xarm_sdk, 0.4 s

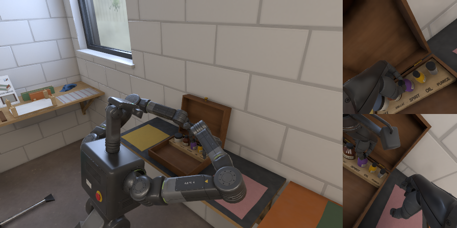R 494 -214 153, 1 0 -100, 100 1 1, 44, tips 15 6 125, 15 87 125, 6 44 74, -10 40 66, -21 39 59. L 585 -25 102, 0 0 -100, -100 -1 0, 5, tips 17 -32 124, 16 -60 125, 7 -45 63, -10 -43 56, -22 -42 51. Base. Camera -272 -759 861, 60 65 -46, 72 -69 -3
right.set_servo_cartesian([494.0, -213.8, 152.8, 179.6, -0.1, 90.5])
right.set_gripper_position(388)
right.move_thumb(15.2, 6.4, 124.5)
right.move_index(15.4, 86.6, 125.2)
right.move_middle(6.0, 43.8, 74.1)
right.move_ring(-9.9, 40.0, 65.9)
right.move_little(-21.0, 39.4, 59.4)
left.set_servo_cartesian([585.4, -25.2, 101.6, 180.0, 0.2, -89.5])
left.set_gripper_position(45)
left.move_thumb(16.8, -32.4, 124.3)
left.move_index(16.2, -59.9, 125.5)
left.move_middle(6.7, -45.1, 63.0)
left.move_ring(-10.4, -42.8, 56.2)
left.move_little(-21.9, -42.1, 50.9)
base.move(0.0, 0.0, 0.0)

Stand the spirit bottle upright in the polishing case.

right.set_servo_cartesian([494.2, -213.8, 152.7, 179.7, 0.0, 90.5])
right.set_gripper_position(389)
right.move_thumb(15.2, 6.6, 124.6)
right.move_index(15.5, 86.8, 125.2)
right.move_middle(6.0, 43.8, 74.2)
right.move_ring(-9.9, 40.0, 66.0)
right.move_little(-21.4, 39.4, 58.7)
left.set_servo_cartesian([585.9, -25.5, 104.1, 180.0, 0.2, -89.5])
left.set_gripper_position(76)
left.move_thumb(16.7, -29.3, 124.6)
left.move_index(15.8, -62.1, 125.9)
left.move_ring(-10.6, -43.0, 56.1)
left.move_little(-21.5, -42.1, 50.8)
